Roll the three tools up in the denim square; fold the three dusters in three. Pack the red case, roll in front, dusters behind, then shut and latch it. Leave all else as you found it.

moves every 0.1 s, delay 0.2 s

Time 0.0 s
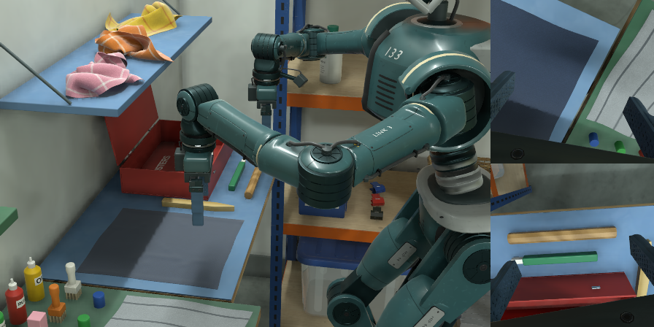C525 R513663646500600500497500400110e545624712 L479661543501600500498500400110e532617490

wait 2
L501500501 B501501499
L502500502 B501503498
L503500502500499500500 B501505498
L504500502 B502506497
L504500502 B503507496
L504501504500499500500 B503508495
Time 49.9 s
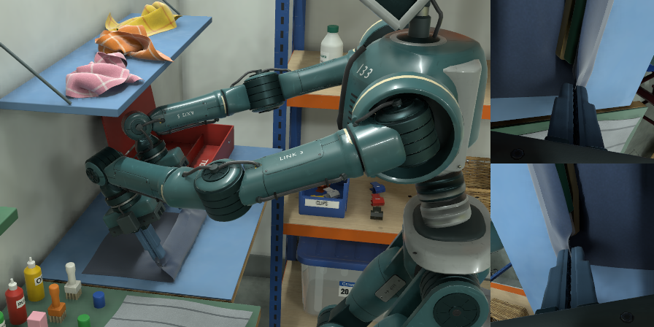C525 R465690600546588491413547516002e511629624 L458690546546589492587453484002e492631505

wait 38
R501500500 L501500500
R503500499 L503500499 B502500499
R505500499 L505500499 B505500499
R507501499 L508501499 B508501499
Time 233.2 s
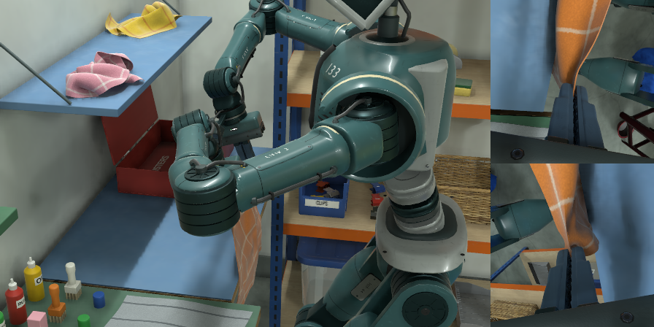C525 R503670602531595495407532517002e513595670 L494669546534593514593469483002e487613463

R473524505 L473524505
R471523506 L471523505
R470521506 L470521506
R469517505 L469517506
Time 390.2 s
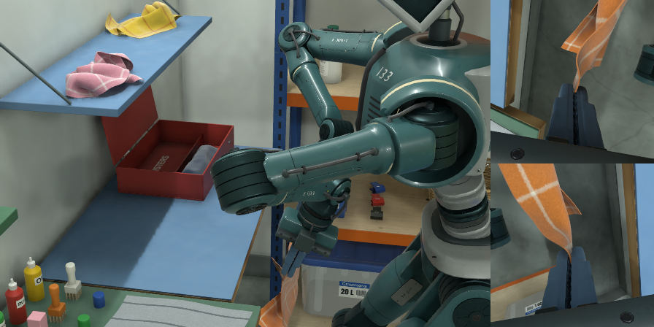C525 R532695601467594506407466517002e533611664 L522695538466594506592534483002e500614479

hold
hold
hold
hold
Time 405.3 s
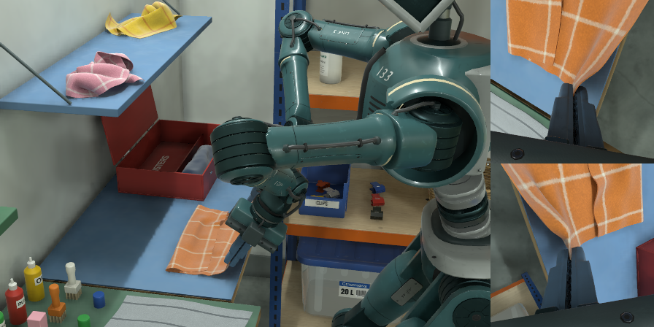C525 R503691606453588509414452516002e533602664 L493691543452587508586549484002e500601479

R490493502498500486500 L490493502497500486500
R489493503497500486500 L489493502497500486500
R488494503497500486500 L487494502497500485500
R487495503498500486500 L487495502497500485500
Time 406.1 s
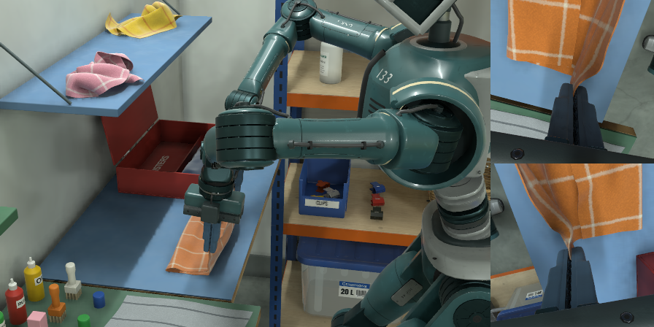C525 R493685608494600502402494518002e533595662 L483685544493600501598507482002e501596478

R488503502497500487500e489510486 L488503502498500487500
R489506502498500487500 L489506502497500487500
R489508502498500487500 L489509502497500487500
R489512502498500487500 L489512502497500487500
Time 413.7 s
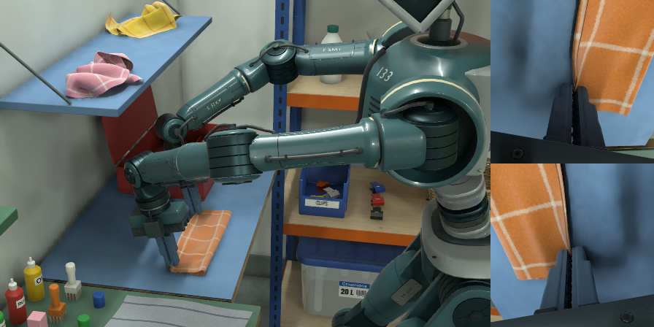C525 R472698607524597496405524517003e521615638 L464698552524597495595476483004e496614503

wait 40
R501494500501500505500 L501492500501500505500e499486490
R503486500502500510500 L502484499502500510500e498475482
R504481500502500511500e506471521 L503480499503500511500
R504482499502500511500e507473517 L504482500503500511500
R504484499503500511500 L503483500503500511500
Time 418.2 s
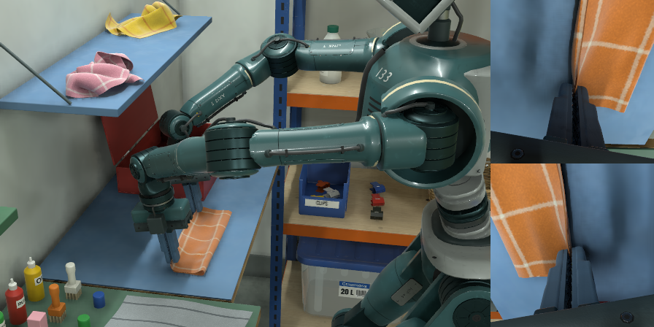C525 R472695607517599497403517517003e522611643 L464695552517599497597483482003e496609499

R504483500504500510500 L503483500504500510500
R505484500505501510500 L504484500505500510500
R504484500505501510500 L504484499505501510500
R504484500505500510500 L504484499505501510500
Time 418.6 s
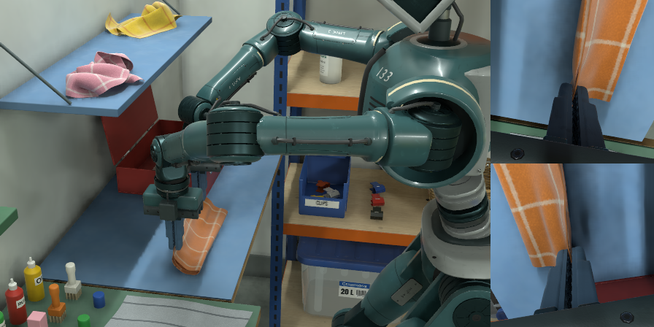C525 R474686607498600503402498518003e525597650 L466686552498600502598502482003e498598488

R504485501505500510500 L504484500505500510500
R503485500505500511500 L503484501505500510500
R502484500505500511500 L502484500505501510500
R502483501505501511500 L501484500505501511500
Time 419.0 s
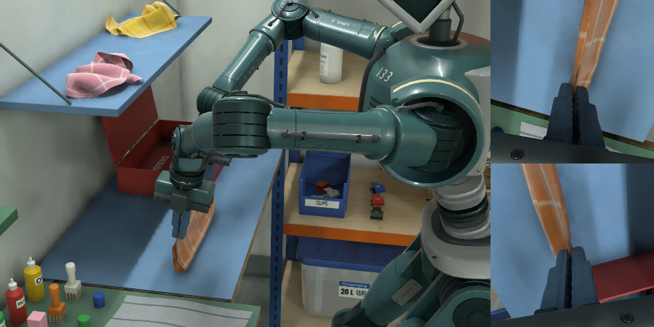C525 R476680607482598510404480518003e528589652 L468679551482598510596520482003e500592481

R501484501505502511500 L501484501505501512500
R501484502505501511500e504489501 L501484502505501512500
R501483501505501511500e504495504 L501484501504501511500
R500483502505502512500e503495502 L501483502504501511500
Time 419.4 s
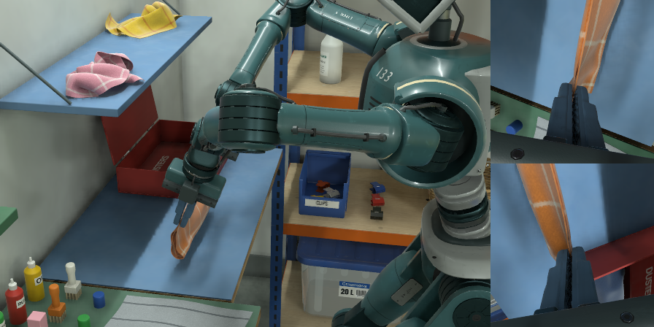C525 R476672607466592518409463517003e530582652 L468672552465592518591538483003e503588476

R500484503505501512500 L501483502505501512500
R500483502505501512500 L500483502505502512500
R500484502505501511500 L500484502505502511500
R500491501503501506500 L500490502
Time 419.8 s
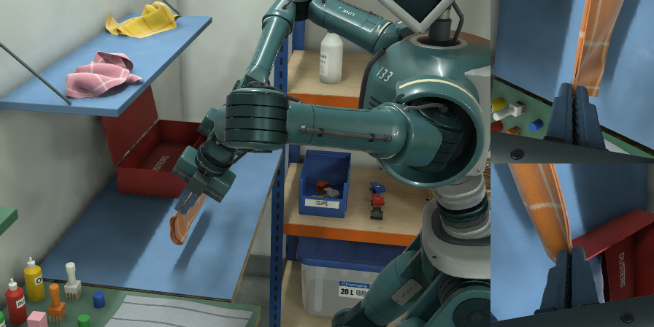C525 R477666608452584524416448515003e531580652 L469666552452584524584552485003e505587472

L500497500501500502500
L499500500
hold
hold
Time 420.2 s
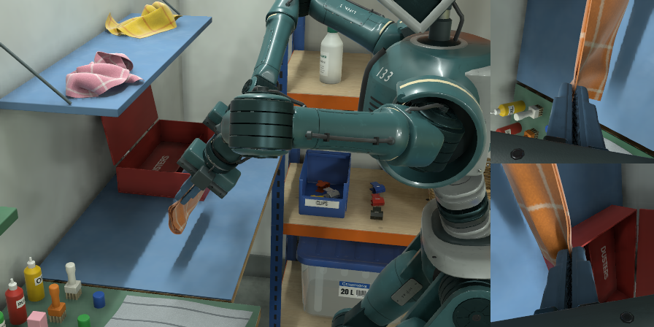C525 R477661608444578528422439514003e531578651 L469661553444577528577562486003e506587469

hold
hold
R500500500500500501500
hold
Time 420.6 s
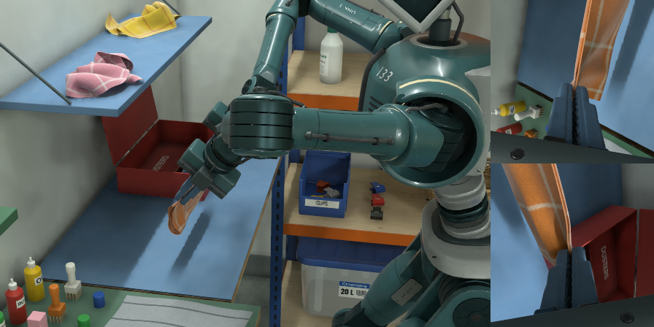C525 R477661608444578528422439514003e531578651 L468661553443577528577562486003e506587469

hold
hold
hold
hold
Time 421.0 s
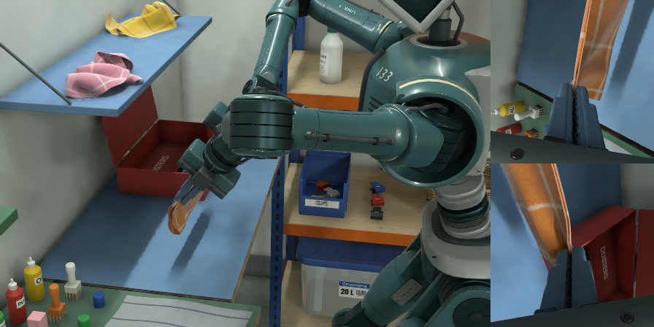C525 R477661608443577528423438514003e531578651 L468661553443577528577562486003e506587469

hold
hold
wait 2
Le499516495
Le499530490
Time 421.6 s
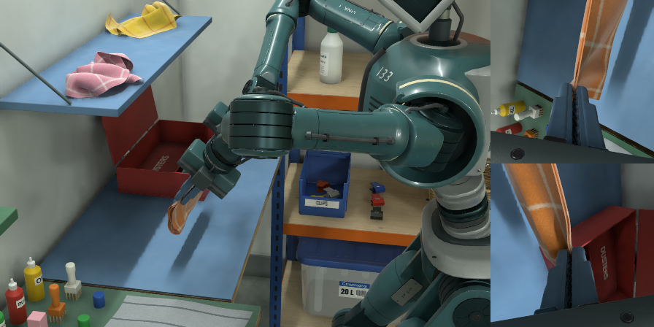C525 R477661608443577528423438514003e531578651 L468661553443577528577562486003e506587469

R500500500 Le501532488
Le502531491
Le501532493
Le502529496
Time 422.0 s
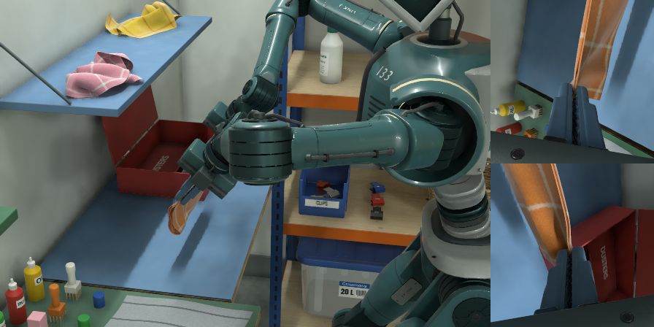C525 R477662608443578528423438514003e531579651 L468661553444578528578561486003e506601465

Le503529497
Le504532498
Le504528500
Le504524501
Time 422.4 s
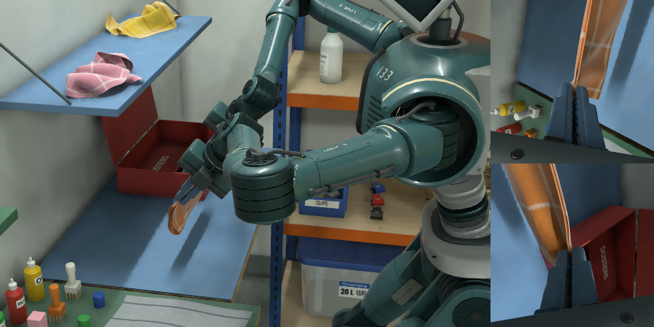C525 R477662608443577528423438514003e531578651 L469661553444578528578561486003e507610463

hold
hold
hold
hold
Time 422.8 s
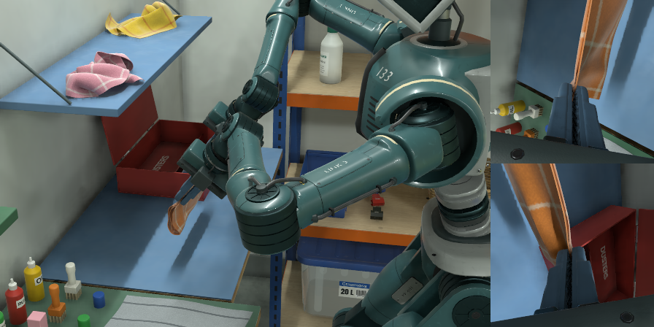C525 R477661608443577528423438514003e531578651 L469661553444578528578561486003e509620463

B503500498
B512498488
B526496473
B540494459
B549492450
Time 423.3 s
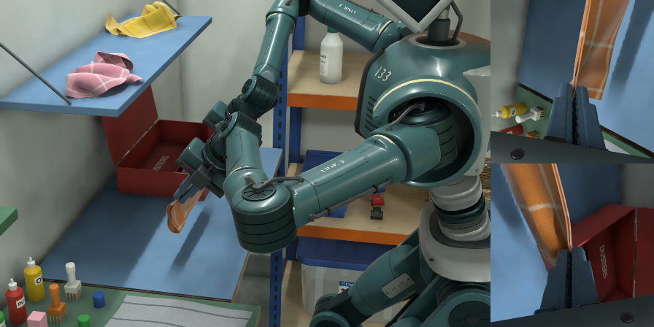C525 R476661610443577529423438515003e530578653 L467661555444577529577562485003e505620465

B551491448
B546492453
B535494464
B518497481
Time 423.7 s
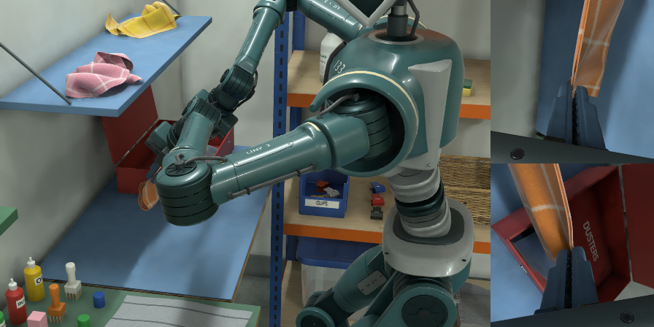C525 R464661638449578537426438527003e525578673 L447661585449578538574561473003e467620492

hold
hold
hold
hold
